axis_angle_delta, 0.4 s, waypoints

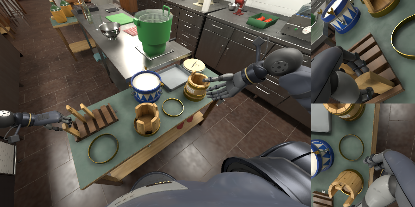R 414 -320 1176, 40 80 -45, 15 -54 -83, 96, tips 15 -12 123, 21 106 124, 4 106 125, -13 107 122, -28 104 102. L 514 402 939, 3 -7 -100, -35 93 -7, 28, tips 15 -26 124, 24 -68 125, 6 -68 126, -10 -40 66, -21 -39 60. Base. Head -14 53. Camera 122 -18 1528, 58 -15 -80, -24 -97 0

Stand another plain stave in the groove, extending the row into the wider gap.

right position: 0.0 0.0 0.0; index: 0.0 0.0 0.0; middle: 0.0 0.0 0.0; ring: 0.0 0.0 0.0; little: 0.0 0.0 0.0
left position: 0.0 0.0 0.0; rotation: 0.98 0.03 0.21 0.1; gripper: 1.7; thumb: 0.0 -0.5 0.0; index: 0.0 0.4 0.0; middle: 0.0 0.6 0.0; ring: 0.0 0.0 0.0; little: 0.0 0.0 0.0
